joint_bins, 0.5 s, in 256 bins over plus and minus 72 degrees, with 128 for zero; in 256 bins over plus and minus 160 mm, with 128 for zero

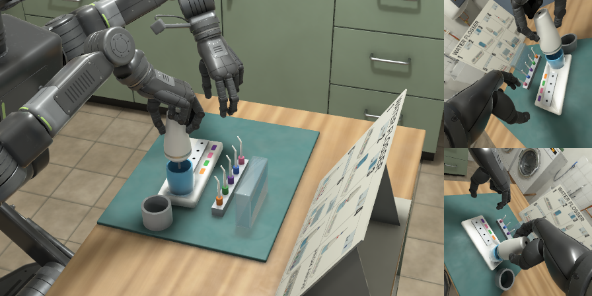R joints 119 23 -79 104 -95 77 -132, 469 35 184, 0 0 -100, 79 61 0, 35, tips 15 22 124, 24 71 125, 6 72 125, -10 43 56, -22 41 51. L joints 125 63 -94 117 95 -68 24, 471 207 141, 0 0 -100, -84 55 0, 66, tips 15 -6 124, 24 -87 125, 6 -88 126, -10 -40 66, -21 -39 59. Torso joints 180. Base. Camera 1083 -901 954, -39 70 -60, 89 45 -4

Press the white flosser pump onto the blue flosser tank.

126 128 127 130 125 127 130 54 128 128 128 128 128 128 128 128 128 128 128 128 128 128 128 128 128 128 128 128 128 128 175 128 128 128 128 128 128 128 128 128 128 128 128 128 128 128 128 128 128 128
